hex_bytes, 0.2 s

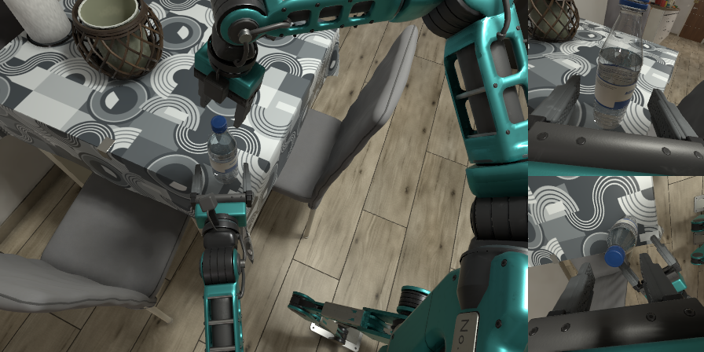R -54 457 369, -16 98 8, 85 18 -49, 60. L -65 605 319, -6 17 98, 100 0 6, 90. Camera 716, 4 89 46, 100 -4 0

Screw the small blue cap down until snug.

80089874F9317C87175B88597F767F8008008000B7
